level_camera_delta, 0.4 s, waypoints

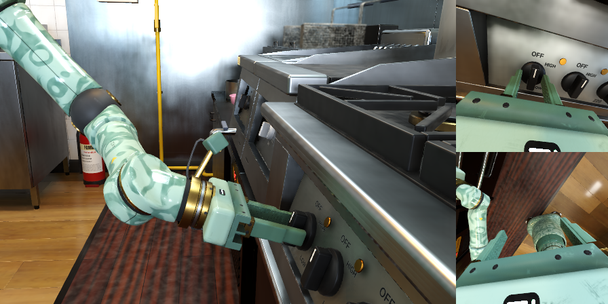R -288 16 351, 0 100 0, -64 0 -77, 110. L 91 248 469, 95 29 8, 9 -1 -100, 40. Camera 990, 1 29 96, 100 -2 0

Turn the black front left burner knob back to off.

R500500500500500500500 L488497498500501500532
